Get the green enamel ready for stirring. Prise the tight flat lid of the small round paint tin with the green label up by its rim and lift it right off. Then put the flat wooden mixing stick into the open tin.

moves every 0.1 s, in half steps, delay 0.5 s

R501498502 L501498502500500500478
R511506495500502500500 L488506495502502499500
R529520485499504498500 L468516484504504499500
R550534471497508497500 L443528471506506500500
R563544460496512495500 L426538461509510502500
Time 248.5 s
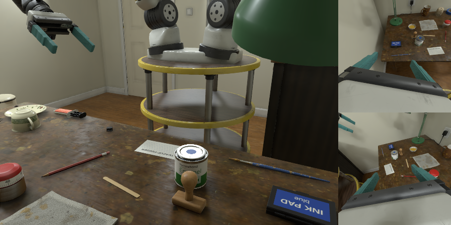C520 R433517428568554450444494418110e431425516 L591511412472568432423526558110e578396504

R574554453496514495500 L414544455510512499500
R583560448496514495500 L404550451512512498500
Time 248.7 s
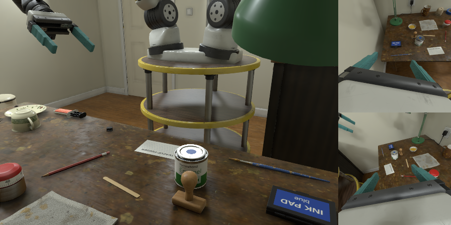C520 R434517427567554449443494418110e431425515 L590511412472569433423526558107e578396503

R585560448496516495500 L400550450512512498500
R585560448496516495500 L402550450513512500500
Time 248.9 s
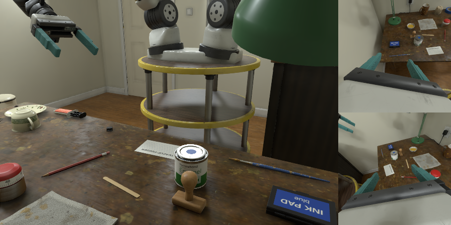C520 R439521424567552447441494420110e431426514 L584514409471570435424525561088e579397500

R585560448496516495500 L402550450513512500500
R585562448496516495500 L402548450512512498500
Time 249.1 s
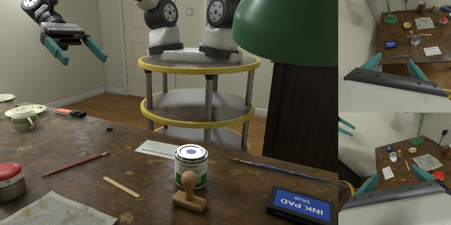C520 R447527419565550443437495423110e431428511 L575519403468573439427522565088e580399494

R585562448496516495500e506562442 L400548451512512498500
R585560448496516495500 L402548450513512500500
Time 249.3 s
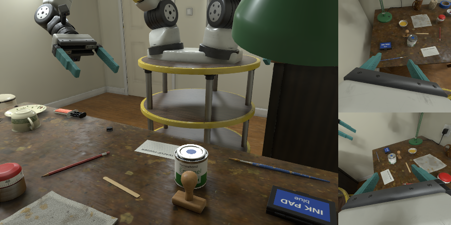C520 R456534412563548439432495427110e431432506 L564525398466576445430519569088e581402486

R585560448496514495500 L402550450513512500500
R584560446496516495500 L402548450512512498500
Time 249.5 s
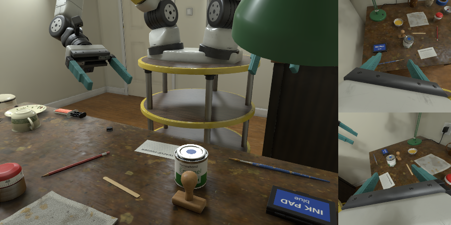C520 R466541406560546435428496431110e430437502 L553531392463579450434515573088e581406477

R578558448496516495500 L405546453510512499500
R572552454496514495500 L414542457510510499500
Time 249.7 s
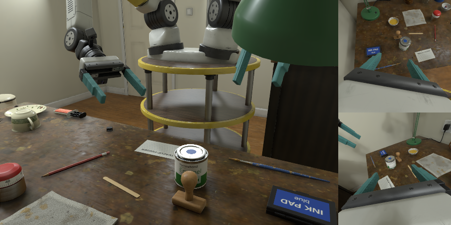C520 R475548400557544431424497435110e430444496 L542537386461581456437512577088e579410467

R558542464497512497500 L431534464508508500500
R544530472497508497500 L446524474506506500500
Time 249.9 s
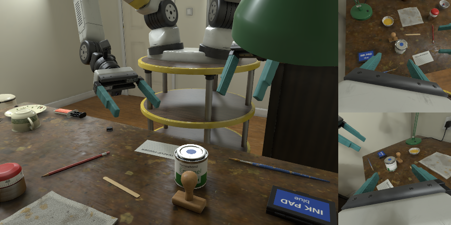C520 R484555395555542428421498439110e432451489 L531542380459583462441508581088e572415458

R526516484498506499500 L469514486
R511506495 L486504496
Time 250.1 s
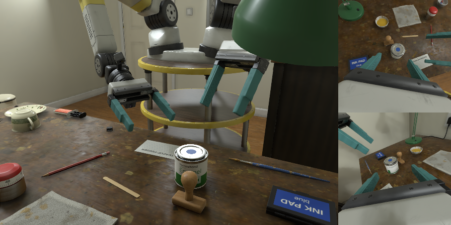C520 R493561389551540424417499444110e437459481 L521548375458585468445504584088e563421450

hold
hold
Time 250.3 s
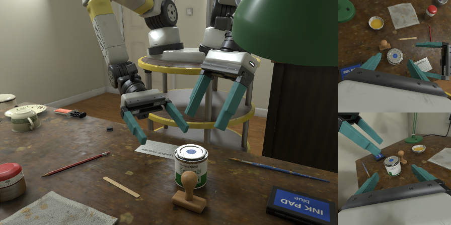C520 R499566385549539422416500446110e440462478 L514551371457586472448502585088e558424447

hold
hold
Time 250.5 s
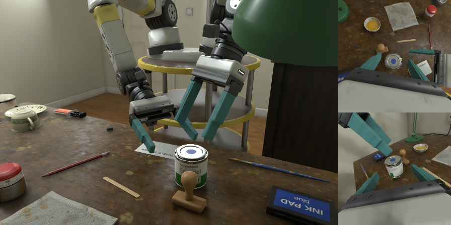C520 R503569382547538420414500449110e446467473 L509554368457587475449499586088e551429443

hold
R499496502 L499496504
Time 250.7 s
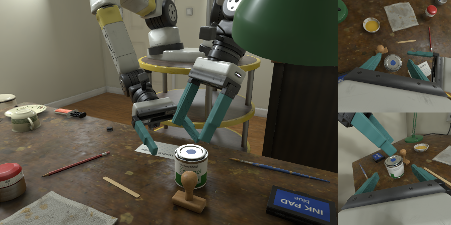C520 R504569382547538420414500450110e446467473 L509554368457587475449500586088e551429443

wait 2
R501498502 L501500502
R507506489 L498510501
R515518475 L498522501499502498500
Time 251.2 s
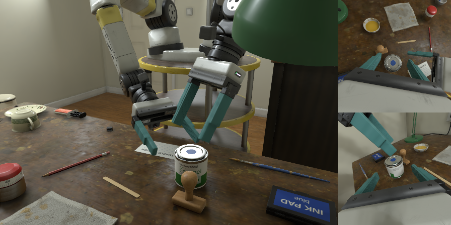C520 R503569382547538420414500450110e446467473 L509554368457586475449500586088e551429443

R523526464499500498500 L498532501
R525526457 L499536502
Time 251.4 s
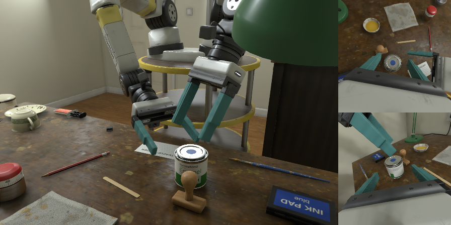C520 R503569382547538420414500450110e446467473 L508554368457586475449500586088e551429443

R525524457 L499532504
R523520460 L499526504
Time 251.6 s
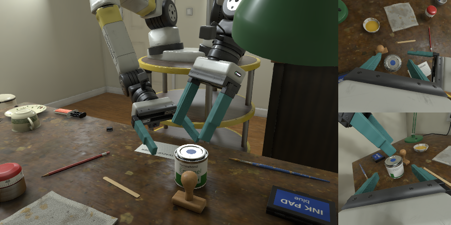C520 R504569381547538420414500450110e447468472 L508555368457586475449500586088e551429443

R520514469 L499518502
R513510480 L501512502
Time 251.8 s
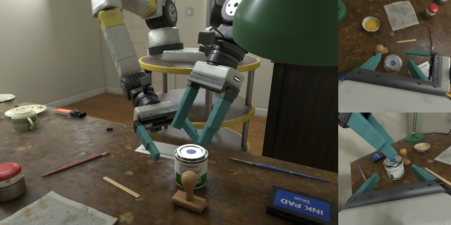C520 R506573377547538420414500449110e449472470 L508558368457587475450500586088e551432441

R507502489
R502500499
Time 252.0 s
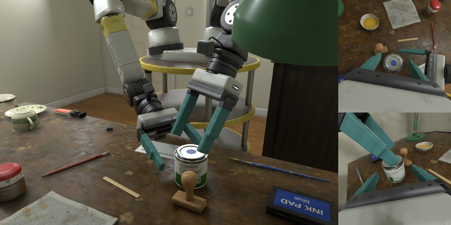C520 R509576371547537420414500449110e452477468 L508562368457587475450500586088e552434439

L499498502
hold
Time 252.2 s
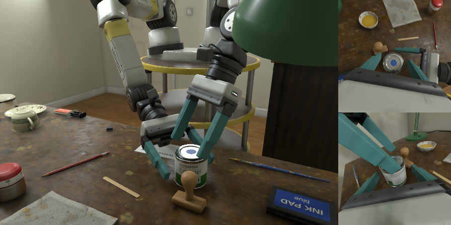C520 R511577368547537420414501449110e453479467 L508564368457587475450500586088e552435438

hold
hold
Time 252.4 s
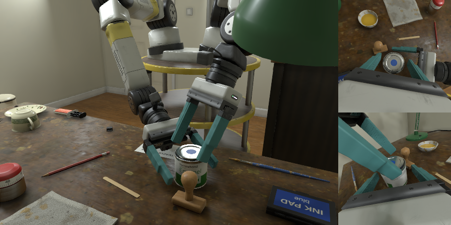C520 R512578366547537420414500449110e455481466 L508566368457587475450500586088e553436437

R499498502500500500460 L501498502500500500460
R499498502500500500460 L501498502500500500460
R501496502500500500460 L499498502500500500460
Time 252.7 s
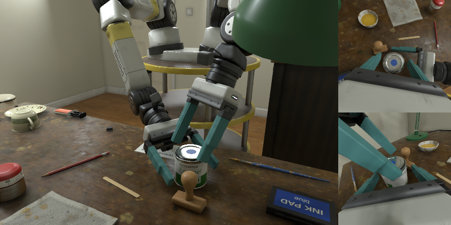C520 R512578366547537420414500450110e455481466 L508566368457587475450500586088e553436437

hold
R501498502498500501460 L499498504500500500460
R499498502498500501460 L501498504500500500490
R499498502500500500490 L501498502500500500490
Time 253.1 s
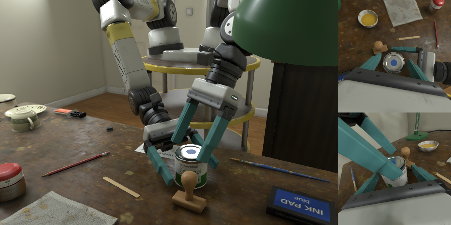C520 R512578366547537420414500450110e455481466 L508566368457587475450500586088e553436437

R499500502500500500490 L501498502500500500490
R499498502500500500490
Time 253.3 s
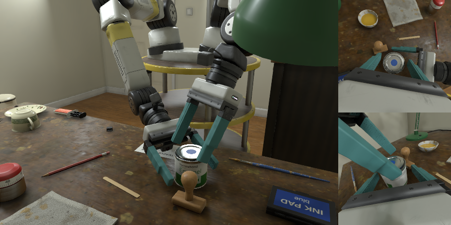C520 R512578366547538420414500450089e455481466 L508566368457587475450500586074e553436437

hold
hold
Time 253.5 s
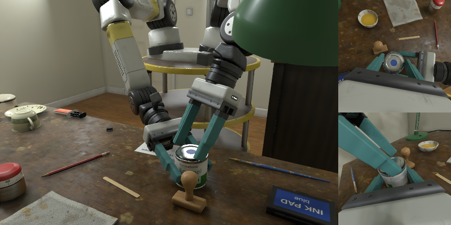C520 R512578366547537420414500450071e455481466 L508566368457587475450500586069e553436437

hold
hold
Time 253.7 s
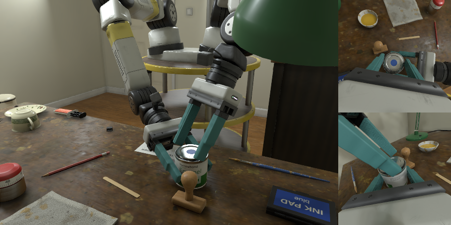C520 R512578366547537420414500449071e455481466 L508566368457587475450500586069e553436437

R499504502 L501494504498500499500
R499508502 L499490504
R499512502500500500500 L499486504498500499500
R499516502 L499482502495500497500
L499478504495500497500
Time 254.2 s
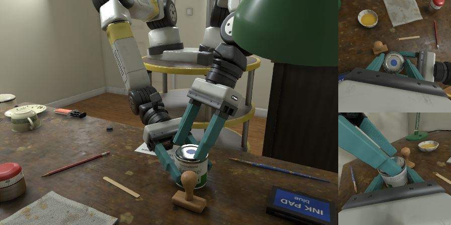C520 R512578366547537420414500449071e455481466 L508566368457587475450500586069e553437437

R499518504 L499474504495502497500
L499484502495502497500
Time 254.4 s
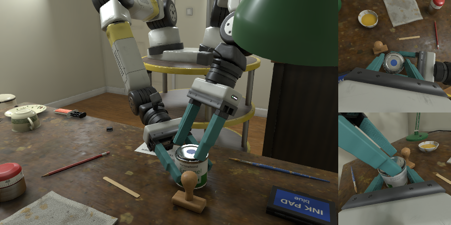C520 R513578366547537420414500449071e455482466 L508566368457587474450501586069e553436437

L501486502495500497500
L501490502
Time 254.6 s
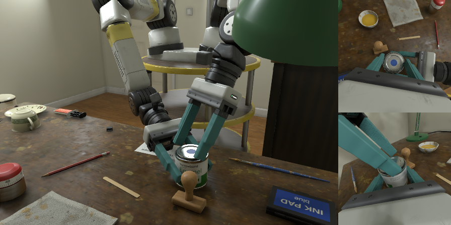C520 R512578366547536419414500449071e455482466 L508565368459587473449503586069e553436438

L499496502
hold
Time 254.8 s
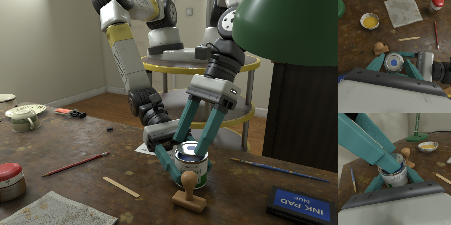C520 R512578366547536420414500449071e455483466 L508562368459587472450505586069e553433439

hold
R499508504502500501526 L516490504503500503500
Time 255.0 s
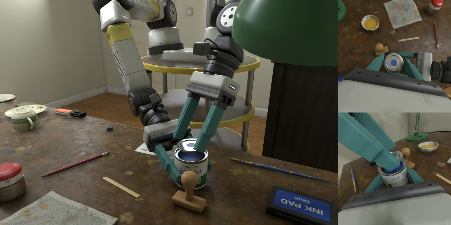C520 R512578366547536420414500449071e455483466 L508561368460587470450507586069e553432440

R499500504 L530484504507500504500
R499498504 L547480505508498506500
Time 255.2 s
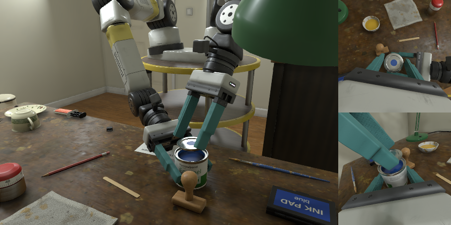C520 R512578366547536420414500449071e455483466 L508561368460587470450507586069e553432441

L554482507507498504500
L569490507505500503500
R500496506 L575500505
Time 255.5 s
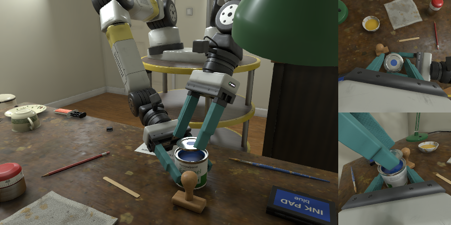C520 R512578366547536420414500449071e455482466 L508560368460587470450507586069e554432441

R491488519 L576514504
R479476535 L570530504
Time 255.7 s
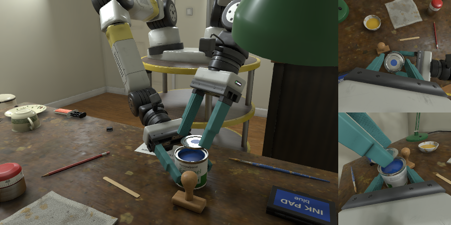C520 R512579366547536420414500449079e455482466 L511559368459587472450504586069e554431441

R466466554 L549550504
R456460563502498501500 L528566504
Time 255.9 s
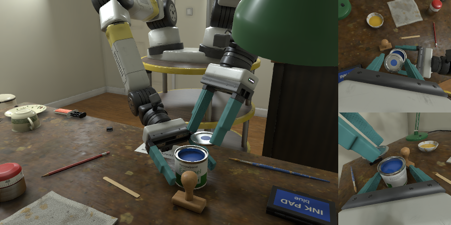C520 R512578366547537420414500449097e455482466 L519557369457587474449500586069e559430442

R436466550511490509500 L513570502
R421478528522484518500 L504564501
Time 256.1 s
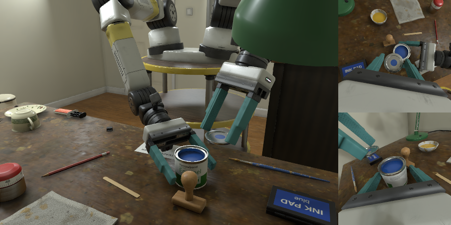C520 R512578367547537420414500449097e454480467 L528558369457587475449500586069e564431442

R425492506525482522500 L499546502
R436502488523484520500e491484511 L499530502
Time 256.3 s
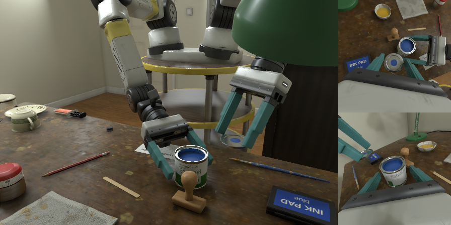C520 R509575371547537420414500449097e451475469 L535562369457587475449500586069e568434440

R438506481521486521500e541480484 L501524502
R437508479523484522500e585478464 L501520502
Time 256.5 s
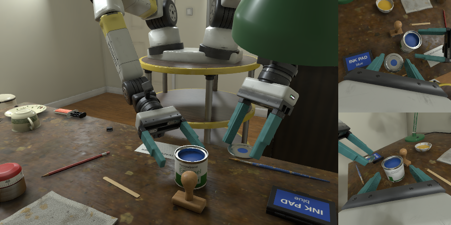C520 R504571378547539421414500448097e446468473 L537570369457587475450499586069e571440436

R433508478528480523500 L501516502
R429506477528480525500 L499512502
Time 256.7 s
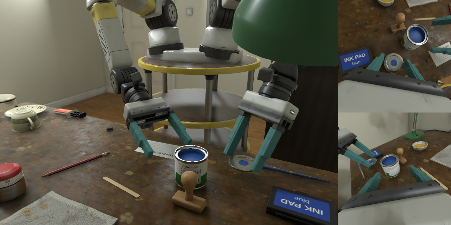C520 R497570380549547426417499444097e444465475 L537575369457587475449499586069e572442435

R430506481528482525500
R437506485525484522500
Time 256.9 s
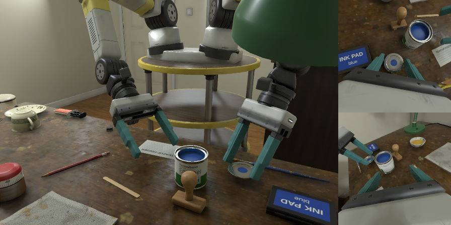C520 R488570378549559436422497438097e445461476 L537580369457587475449500586069e574446433

R453504489520488517500
R469502493512494511500
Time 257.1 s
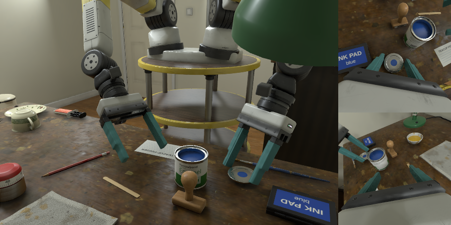C520 R481571375548568444426497433097e455460471 L537582369457587475449500586069e574448432

hold
R496500501501500502500
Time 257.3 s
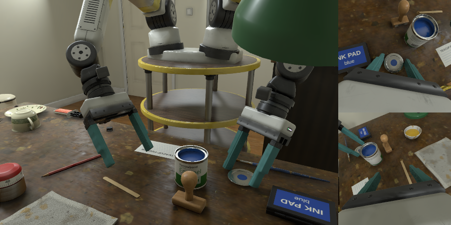C520 R475572373546576453431497428097e460461469 L537583369457587475449500586069e574449432

hold
hold
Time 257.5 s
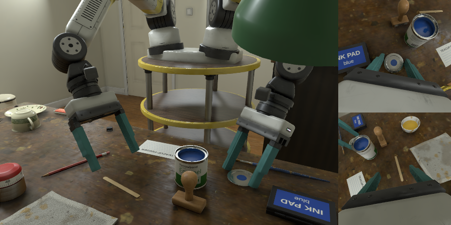C520 R467573370541585466437499423097e466471464 L537583369457587475449500586069e575449432

hold
hold
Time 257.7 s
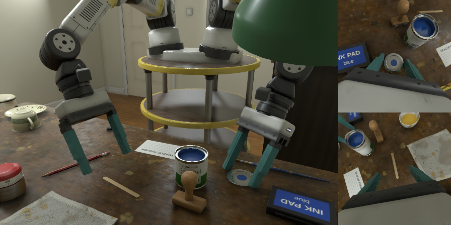C520 R464573369538587470438500422097e466473464 L537583369457587475449500586069e575449432

hold
L497500503
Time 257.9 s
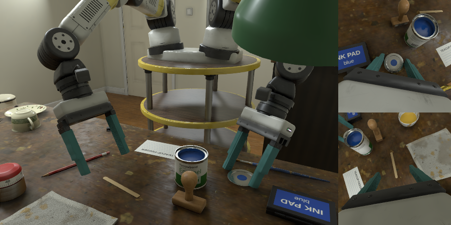C520 R464573369538587470438500421097e466473464 L538583369457587475449500586069e575449432

hold
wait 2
R501502504500500500460 L499500504500500500519
